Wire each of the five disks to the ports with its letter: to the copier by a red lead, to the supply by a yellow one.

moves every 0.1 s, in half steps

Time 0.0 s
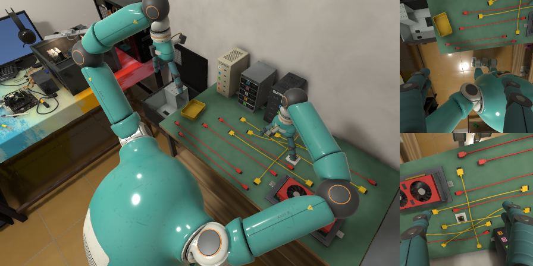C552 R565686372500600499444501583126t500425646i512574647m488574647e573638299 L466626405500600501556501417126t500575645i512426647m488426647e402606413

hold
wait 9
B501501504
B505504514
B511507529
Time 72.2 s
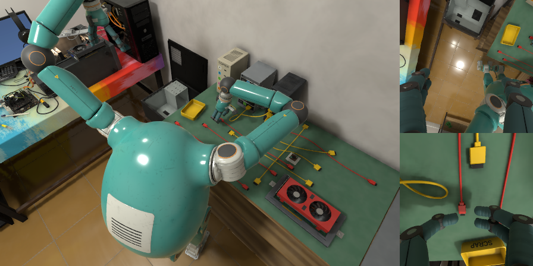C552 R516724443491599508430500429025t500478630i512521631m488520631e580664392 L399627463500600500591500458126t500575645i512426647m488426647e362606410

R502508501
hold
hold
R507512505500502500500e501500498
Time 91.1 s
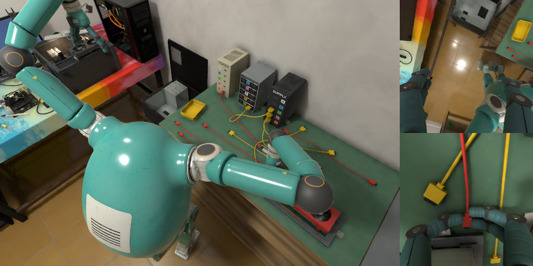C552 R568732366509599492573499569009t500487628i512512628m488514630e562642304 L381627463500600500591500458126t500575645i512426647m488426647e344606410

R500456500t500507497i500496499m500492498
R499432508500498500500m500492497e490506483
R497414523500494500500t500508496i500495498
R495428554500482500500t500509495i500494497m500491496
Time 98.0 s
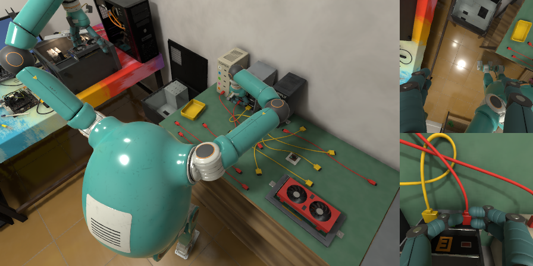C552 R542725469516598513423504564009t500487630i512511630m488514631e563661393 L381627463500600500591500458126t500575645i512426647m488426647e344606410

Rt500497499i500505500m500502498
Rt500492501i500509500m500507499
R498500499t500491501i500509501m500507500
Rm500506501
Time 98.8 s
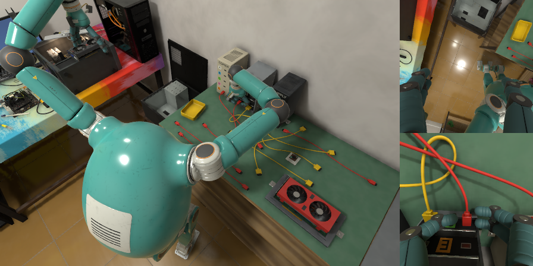C552 R542725468516598512423504564027t500477629i512521631m488521631e563661393 L381627463500600500591500458126t500575645i512426647m488426647e344606410

R482464482t500501501
R479440474500504500500e503460488
R482424466499512502500
R497426451499530502500
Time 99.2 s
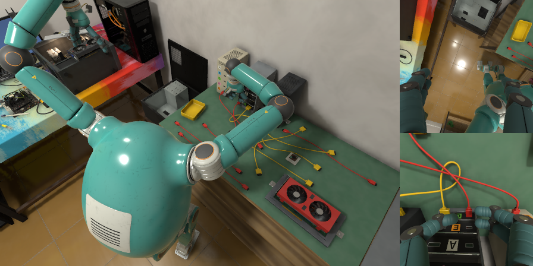C552 R538711462516598512428504569026t500478630i512521631m488521631e564653390 L381627463500600500591500458126t500575645i512426647m488426647e344605410

R512442436497550503500
R521452429498562504500
R525462426498564504500
R526470427498566504500
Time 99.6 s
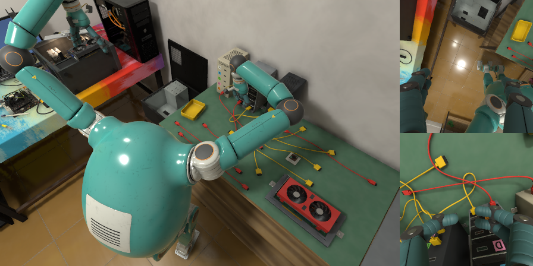C552 R543701445518598503466503594026t500478630i512521631m488521631e568648380 L381627463500600500591500458126t500575645i512426647m488426647e344605410

R528478427498568504500
R529486430501566503500e518486440
R529494430501566503500e515484437
R528498427500568504500
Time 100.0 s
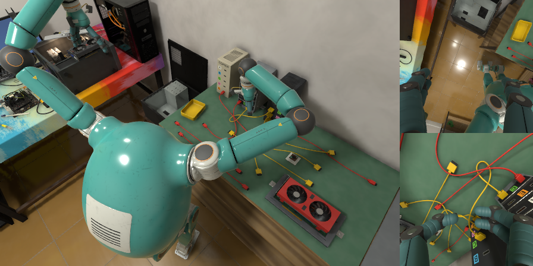C552 R549698429515599496517502598026t500478630i512521631m488521631e572645367 L381627463500600500591500458126t500575645i512426647m488426647e344606410

R528500427501568503500
R530506428501566503500
R530510428501566503500
R528520427502566501500
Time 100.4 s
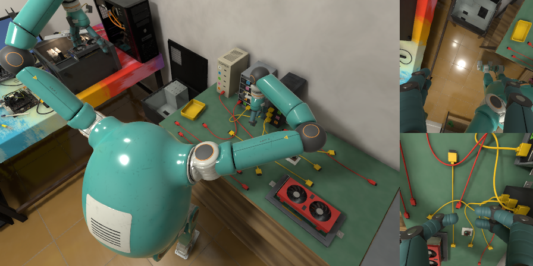C552 R555700413510599491563501577026t500478630i512521631m488521631e575645350 L381627463500600500591500458126t500575645i512426647m488426647e344606410

R527534431502564501500
R522558446502552501500
R515578463500536500500
R508582482500518500500
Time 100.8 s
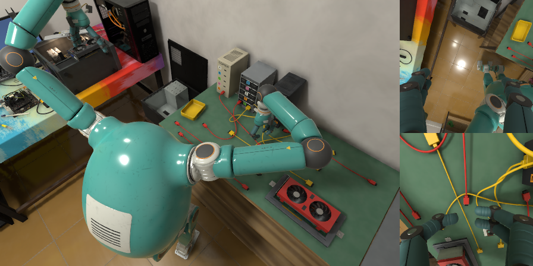C552 R559714402506599489586501551026t500478630i512521631m488521631e575647337 L381627463500600500591500458126t500575645i512426647m488426647e344606410

R502574494
R500556500
R500536500
R500518500
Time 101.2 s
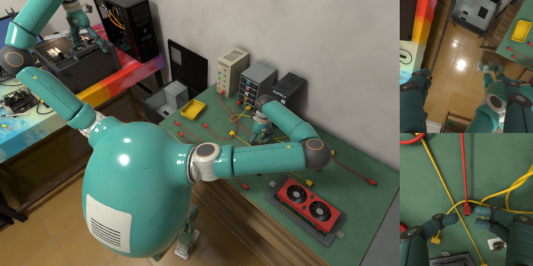C552 R559724402506599489586501551026t500478630i512521631m488521631e576649338 L381627463500600500591500458126t500575645i512426647m488426647e344606410

hold
hold
hold
R501516503505502504500
R503532503508504508500
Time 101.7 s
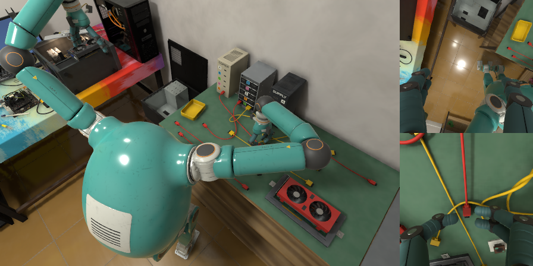C552 R559726402505599490586501550026t500478630i512521631m488521631e576650338 L381627463500600500591500458126t500575645i512426647m488426647e344606410

R502534501506504507500
R500524500
R500512500
R500504500
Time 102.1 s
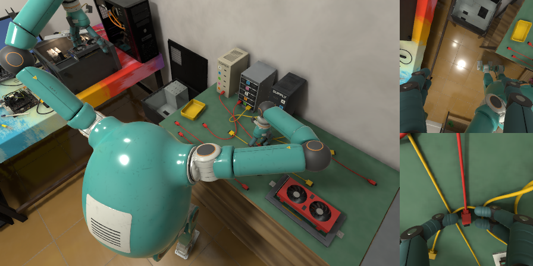C552 R560731402502600493587502549026t500478630i512521630m488521631e576651337 L381627463500600500591500458126t500575645i512426647m488426647e344606410

R500502500
hold
Rt500503499i500497500m500497500
R499502502502498501500t500504498i500496499m500496499
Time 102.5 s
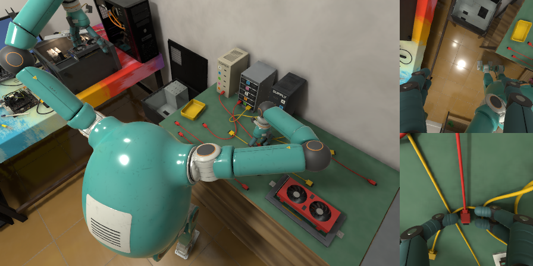C552 R560731402502600493587502549025t500479630i512521630m488521631e576651337 L381627463500600500591500458126t500575645i512426647m488426647e344606410

R499502502504498502500t500509495i500493497m500493497
R497502501t500512493i500490495m500490495
Rt500510495i500491496
R500506500t500495504i500503503m500503503
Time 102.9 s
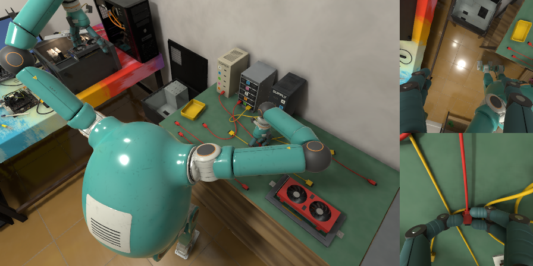C552 R559732402501600495587502550010t500487626i512513627m488515628e576651337 L381627463500600500591500458126t500575645i512426647m488426647e344606410

R500508500t500493505i500506505m500504503
Rt500492505i500507505
R500504500t500493504i500507504
R500500500t500492504i500508504m500501500
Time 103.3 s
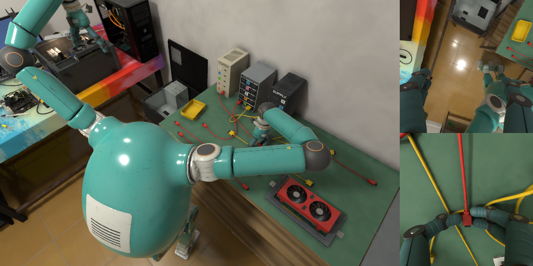C552 R559732403501600495587502550015t500484628i512514629m488519631e576651337 L381627463500600500591500458126t500575645i512426647m488426647e344606410

Ri500509504m500499500
Rt500492503
Ri500508504
Rt500492503i500509504
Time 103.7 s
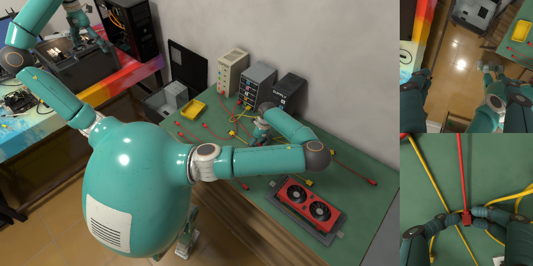C552 R559732403501600495587502550018t500482629i512516630m488518631e576651337 L381627463500600500591500458126t500575645i512426647m488426647e344606410

R500504500
R500508500
R499510502t500502502i500499502m500495500
Rt500504501i500497501
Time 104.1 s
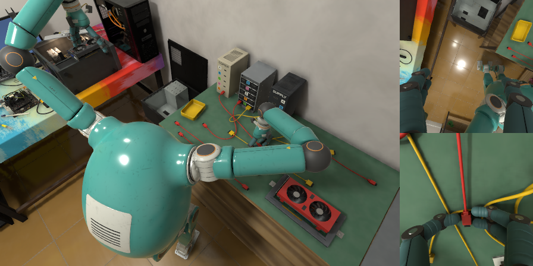C552 R559732403501600495587502550018t500481629i512516630m488517631e576651337 L381627463500600500591500458126t500575645i512426647m488426647e344606410

Rt500505501i500496501m500495500
Rt500501499i500499500m500499499
Rt500506496i500495498m500496497
Rt500511493i500491496m500492495
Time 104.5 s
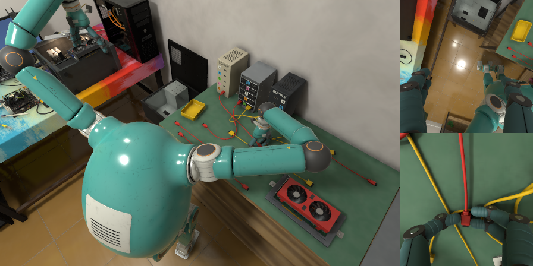C552 R559732403501600495587502549014t500483629i512515630m488513630e576651337 L381627463500600500591500458126t500575645i512426647m488426647e344606410

Rt500513493i500489496m500490495
hold
hold
Rt500511494m500489495
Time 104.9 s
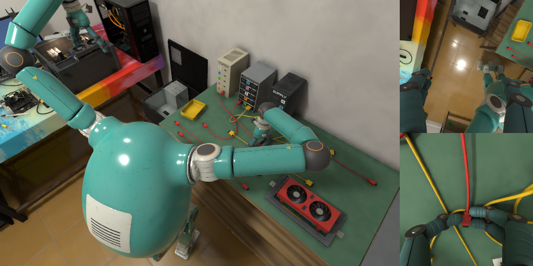C552 R560733403501600495587501549010t500486628i512513629m488513630e576651337 L381627463500600500591500458126t500575645i512426647m488426647e344606410

Ri500491497
R498504499
R498498499
R500490500500500500500
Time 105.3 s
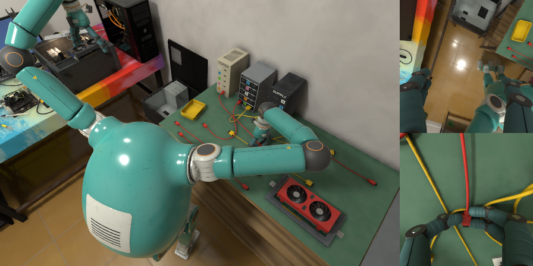C552 R559732403501600495587502549009t500486628i512512629m488513630e576651337 L381627463500600500591500458126t500575645i512426647m488426647e344606410

R499478502
R498468506
R496464509
R495468511
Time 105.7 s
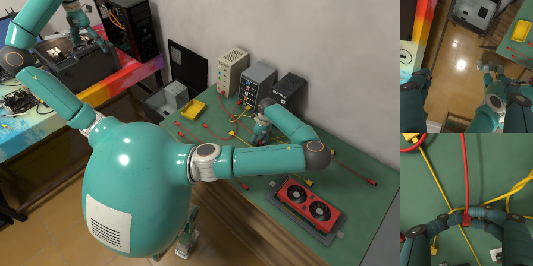C552 R559726404501600495587501549009t500486629i512511629m488513631e576650337 L381627463500600500591500458126t500575645i512426647m488426647e344606410

hold
R499496502
hold
hold
R500476500
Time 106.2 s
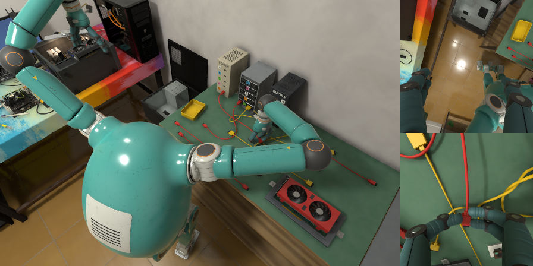C552 R559724405501600495587501549009t500486629i512511629m488513631e576650337 L381627463500600500591500458126t500575645i512426647m488426647e344606410

R500450500
R499426502500498500500
R495412507500492500500
R487418527498472499500
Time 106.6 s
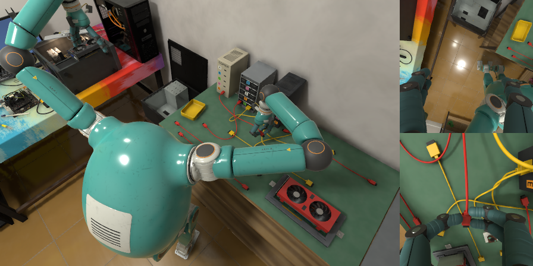C552 R558709406501600495586501552009t500486629i512511629m488513631e575647336 L381627463500600500591500458126t500575645i512426647m488426647e344606410

R475436548496450498500
R470460561494438498500e502496579
R468478567495432496500
R467490569496430494500
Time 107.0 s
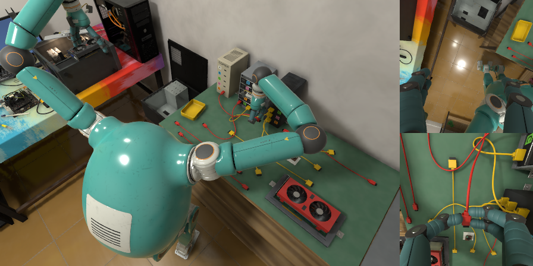C552 R552699418506600494555502583009t500486629i512511629m488513631e575646352 L381627463500600500591501458126t500575645i512426647m488426647e344606410

R465498568498432495500
R466502566499432497500
R468506567500430496500
R468514567500430494500e481508566
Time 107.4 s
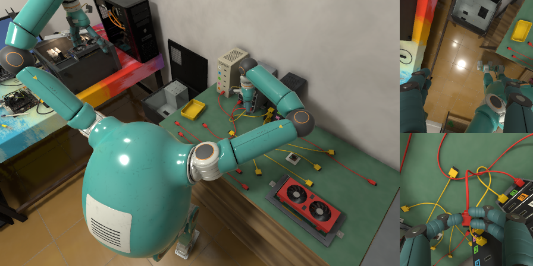C552 R545699433511599497505503600009t500486629i512511629m488513631e572648369 L381627463500600500591501458126t500575645i512426647m488426647e344606410

R468522567500432496500e478506562
R468528567500432496500
R468532567502430494500
R470538567504430495500
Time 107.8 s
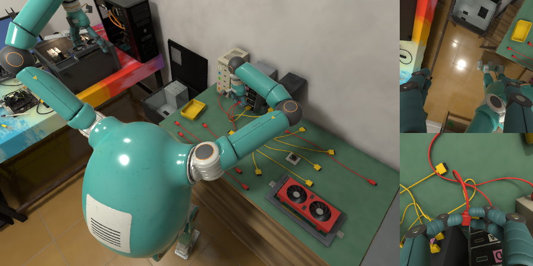C552 R538705448515599504454504589009t500486629i512511629m488513631e568651382 L381627463500600500591501458126t500575645i512426647m488426647e344606410

R474542567504434495500
R492548560502452496500
R511548550501470498500
R521532537503486499500
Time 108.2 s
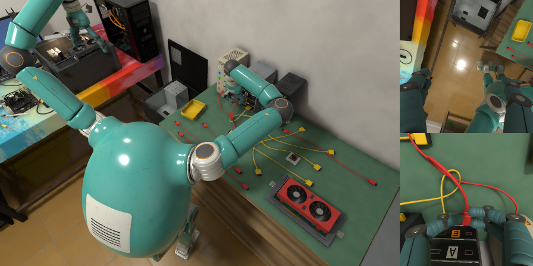C552 R536715462514598510425504565009t500486629i512511629m488513631e564658391 L381627463500600500591500458126t500575645i512426647m488426647e344606410

R521512526e494500510
R514502514
R503498503500500500500
hold
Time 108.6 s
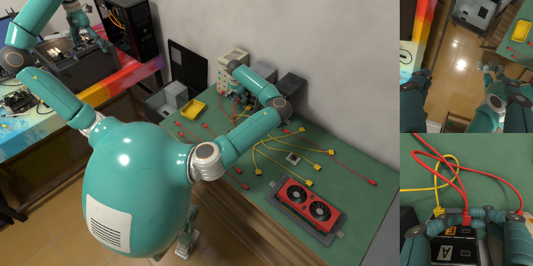C552 R539717465514598511423504564009t500486629i512511629m488513631e563658392 L381627463500600500591500458126t500575645i512426647m488426647e344606410

R500500500
hold
R505500504502502501500
R507500509
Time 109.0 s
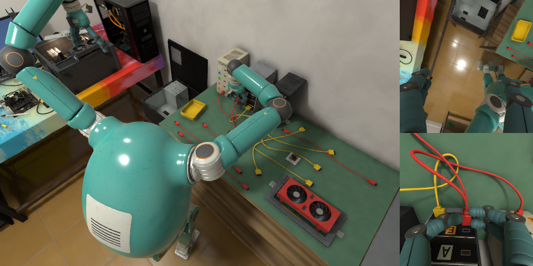C552 R539717466514598512424503565009t500486629i512511629m488513631e563658392 L381627463500600500591500458126t500575645i512426647m488426647e344606410

R509500510
R507500509
R506500507
R506500507
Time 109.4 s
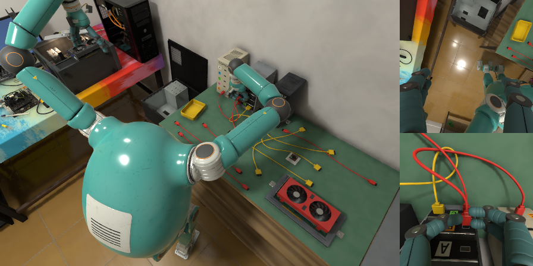C552 R541717468514598512424503565009t500486629i512511629m488513631e563658393 L381627463500600500591500458126t500575645i512426647m488426647e344606410

R508500508
R508500508501502498500
hold
hold
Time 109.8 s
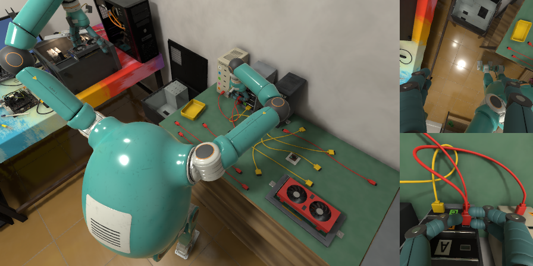C552 R541717468515598512424504565009t500486629i512511629m488513630e562658393 L381627463500600501591500458126t500575645i512426647m488426647e344606410

hold
R510500508
R514500512
R515500515
R515500515
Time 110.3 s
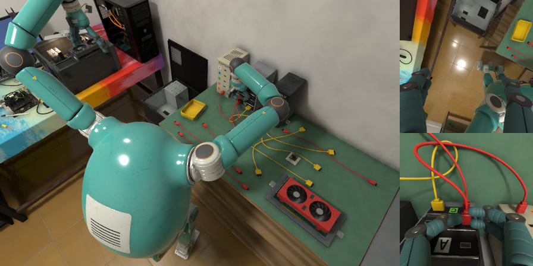C552 R542717469515598512424504565009t500486629i512511629m488513630e562659394 L380626463500600501591500458126t500575645i512426647m488426647e344606410

R517500516
R518500518
R520500519
hold
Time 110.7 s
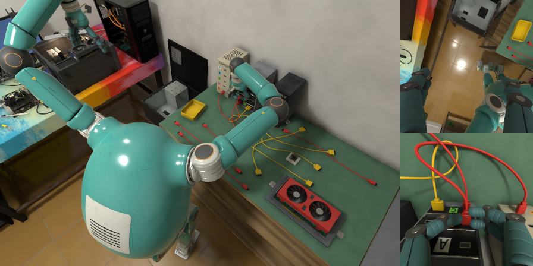C552 R542717469514598511424504564009t500486629i512511629m488513630e561659394 L380626462500600501591500458126t500575645i512426647m488426647e344606410

R515500515
R511500509
R505500504
R502500501
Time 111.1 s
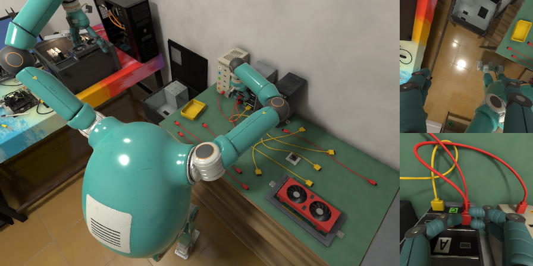C552 R542717469515598512424504565009t500486629i512511629m488513630e562659393 L381627463500600500591500458126t500575645i512426647m488426647e344606410

R500500500
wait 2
Rt500506497i500496498m500494497
Rt500499500i500499500m500499500
Rt500498500i500501500m500501500
Rt500497500i500503500m500503500
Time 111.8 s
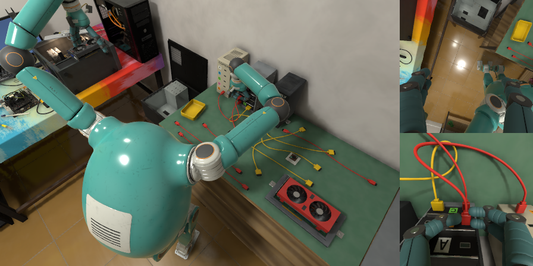C552 R542716469515598512424503565012t500483629i512512630m488514631e562659393 L381627463500600500591500458126t500575645i512426647m488426647e344606410

Rt500497500i500504500m500504500
Rt500494500i500508500m500508500
Rt500495500i500507501m500508500
Rt500497500m500507500
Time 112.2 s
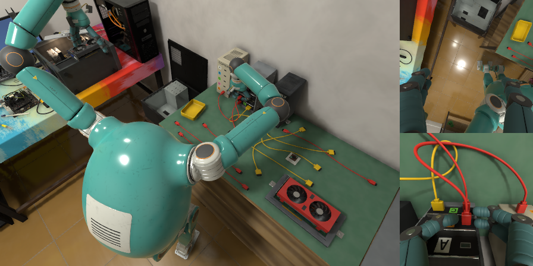C552 R542717469515598512424504565025t500478629i512519630m488521631e562659393 L381627463500600500591500458126t500575645i512426647m488426647e344606410

Rm500503500
Rm500499500
R494490493t500498500i500503500m500501500
R485474483m500501500
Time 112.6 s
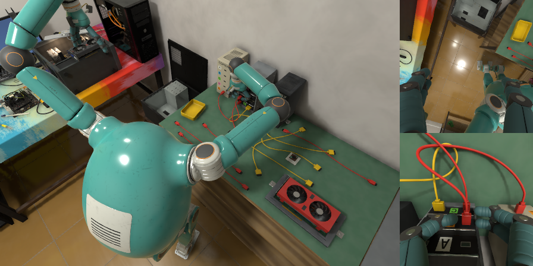C552 R541715468515598512424504565028t500477629i512521630m488522631e562658393 L381627463500600500591500458126t500575645i512426647m488426647e344606410

R467460475500494500500m500501500
R443456470499484502500
R431466467499474502500t500500501
R425484471499468502500e498486499
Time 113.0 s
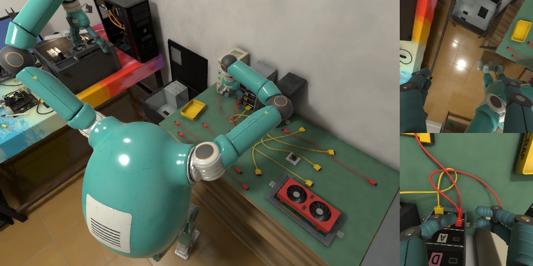C552 R529707462512598514416503554030t500476629i512523630m488523631e563654391 L381627463500600500591500458126t500575645i512426647m488426647e344606410

R424498475497466501500e492492510
R423506476497464501500e489500515
R422508478498464504500e489502515
R422510478498464504500
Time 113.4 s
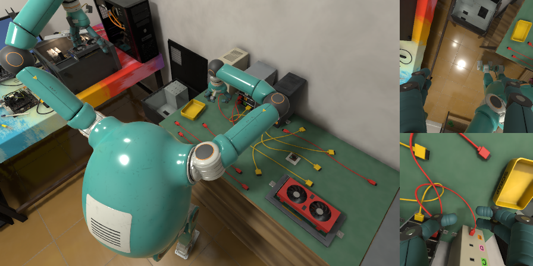C552 R512708457507599516404502529030t500476630i512523630m488523631e561654394 L381627463500600500591500458126t500575645i512426647m488426647e344606410

R423512476497464501500
R423516476497464501500
R425516477499466502500
R425514477497466501500
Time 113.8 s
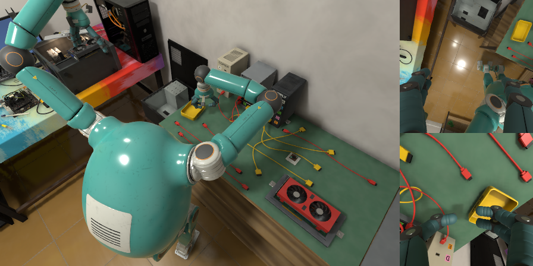C552 R495711451502599516400502502030t500476630i512523630m488523631e556655400 L381627463500600500591500458126t500575645i512426647m488426647e344606410

R425514477497464501500
R423514476497464501500
R423514476497464501500
R423514476497464501500e459506535
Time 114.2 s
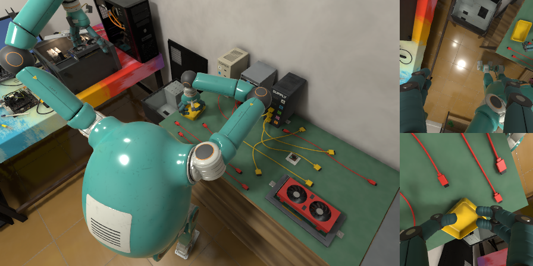C552 R477714446497599514403501474030t500476630i512523630m488523631e549658407 L381627463500600500591501458126t500575645i512426647m488426647e344606410

R425516477497464501500e458502532
R424516479497464501500
R428522481499468502500
R440532482499474502500
